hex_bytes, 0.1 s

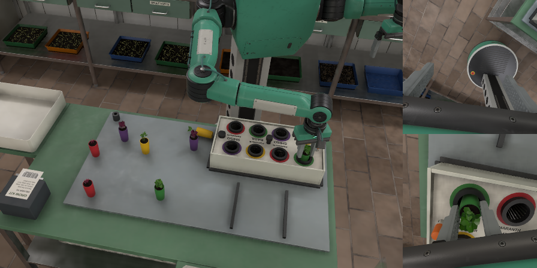R 364 990 849, 0 100 0, -99 0 -16, 32. L 666 772 1131, 0 100 0, -99 0 -17, 110. Base. Camera 1110, 1 73 69, 100 -1 0

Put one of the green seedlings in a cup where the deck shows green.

80080181A800800800BBC800800800800800800000800800800
